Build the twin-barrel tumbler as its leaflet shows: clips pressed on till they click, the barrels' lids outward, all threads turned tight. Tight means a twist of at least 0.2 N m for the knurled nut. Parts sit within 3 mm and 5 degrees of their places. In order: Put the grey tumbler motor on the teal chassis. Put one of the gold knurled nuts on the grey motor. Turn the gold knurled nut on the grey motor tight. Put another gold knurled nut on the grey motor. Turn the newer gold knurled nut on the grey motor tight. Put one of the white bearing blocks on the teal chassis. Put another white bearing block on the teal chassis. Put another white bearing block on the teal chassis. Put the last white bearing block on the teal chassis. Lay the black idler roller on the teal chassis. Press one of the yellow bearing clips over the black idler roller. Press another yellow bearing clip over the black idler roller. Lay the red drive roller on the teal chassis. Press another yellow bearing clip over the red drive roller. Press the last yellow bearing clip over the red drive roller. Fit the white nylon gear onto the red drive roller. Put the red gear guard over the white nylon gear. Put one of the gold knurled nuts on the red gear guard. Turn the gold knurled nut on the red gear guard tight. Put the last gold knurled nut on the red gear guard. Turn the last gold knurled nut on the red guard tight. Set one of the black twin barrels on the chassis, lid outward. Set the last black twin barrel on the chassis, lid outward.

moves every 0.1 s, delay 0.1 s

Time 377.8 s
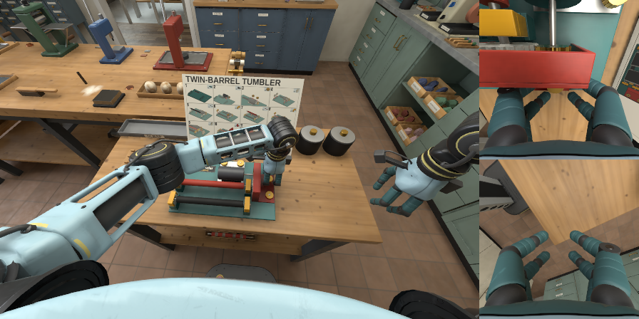C554 R590601295500600500553500585030t518477631i519523631m481523631r481477631e628551229 L527637329500600501507499600029t518522630i519477631m481478631r481522631e455580302

L530499494
L517499504
L497499508t500494499
L485499507t500498499
L485499503i500499500
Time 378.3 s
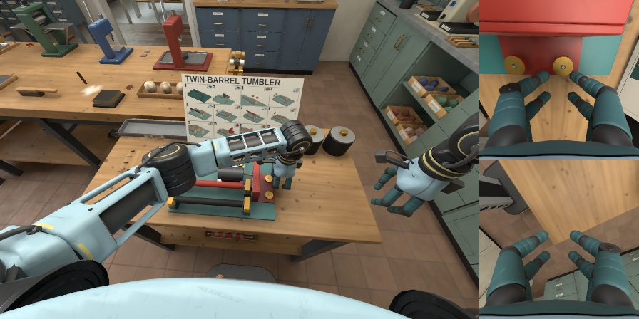C554 R590601295500600501553500585030t518477631i519523631m481523631r481477631e627551229 L534637327499600500507500600028t518522631i519478631m481478631r481522631e462579301

L491499501
Lt500501500
hold
hold
L498500499
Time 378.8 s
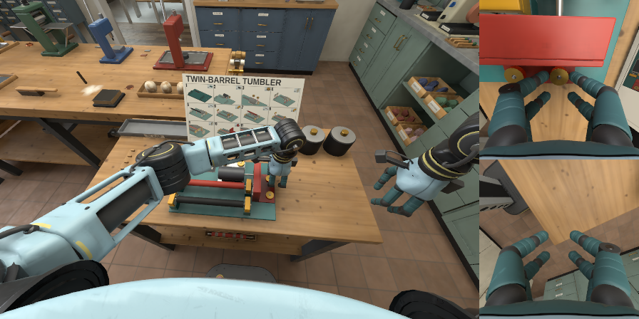C554 R591601295500600501553500585030t518477631i519523631m481523631r481477631e628551228 L532637328500600500507500600028t518522631i519478631m481478631r481522631e459579301

L498500500500497500500m500499500
L498500501500490500500
L498499502500480500500t500501500i500499500r500501500
L498499504500470500500m500499500
L498500504500466500500r500502500
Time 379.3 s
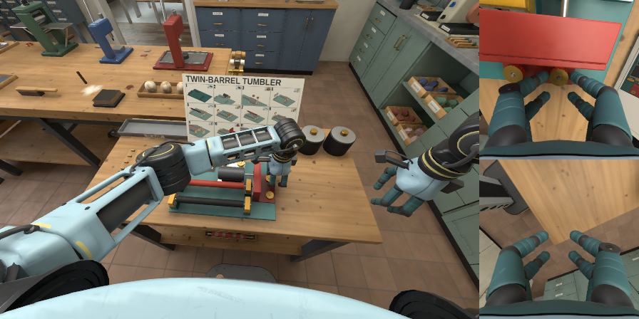C554 R591601295500600501553500585030t518477631i519523631m481523631r481477631e628551228 L531637329500600500497500600029t518522631i519477631m481478631r481522631e460579301

L498500504500469500500t500501500
L498500502500478500500
L498499501500488500500
L499499500
hold
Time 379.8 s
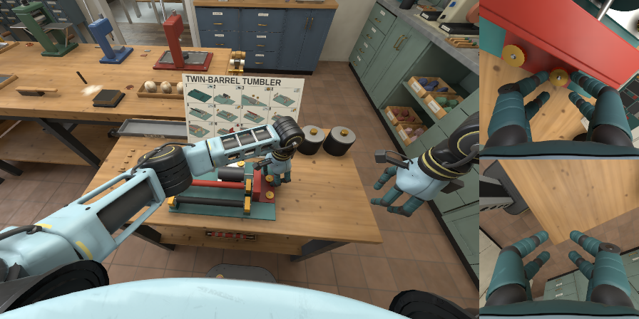C554 R591601295500600501553500585030t518477631i519523631m481523631r481477631e628551228 L531637330499600500460500592031t518524631i519477631m481477631r481524631e460580300

hold
hold
Lt500498500i500504499m500504499r500497500
L500499499t500491498i500514496m500514496r500487497
Lt500490500i500511500m500510500r500491500
Lt500494498i500510497m500509497r500491497
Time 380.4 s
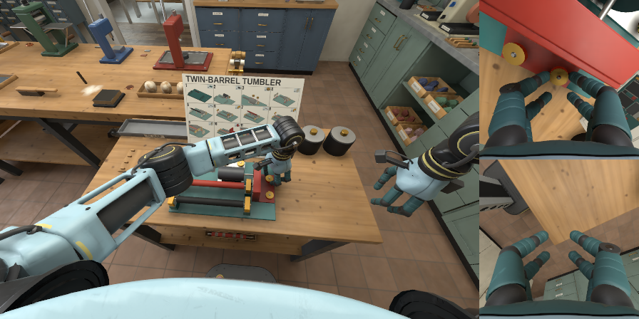C554 R591601295500600501553500585030t518477631i519523631m481523631r481477631e628551229 L531637330500600500459500591022t518519630i519481630m481484629r481518630e461580300

Lt500485494i500526488m500520490r500479490
Lt500475485i500540473m500533477r500466477
Lt500473485i500541471m500530478r500469478
Lt500471484i500544469m500528479r500471479
L499499498501505500500m500528480r500472480
L500499497501510500500
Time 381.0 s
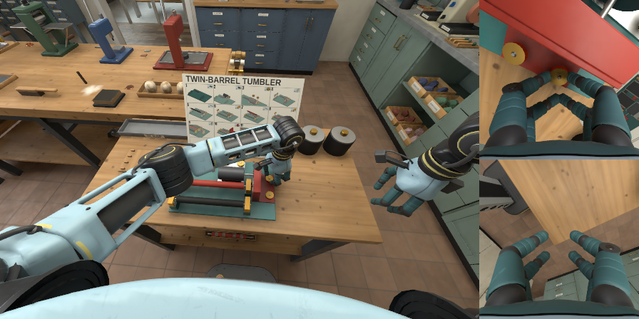C554 R591601295500600501553500585030t518477631i519523631m481523631r481477631e628551229 L531637330500600499459500591018t518517629i519483631m481496625r481505625e461580300

L500499496501516500500
L500499496500520500500
L500499495500523500500
L500499495500523500500
L499499496500521500500
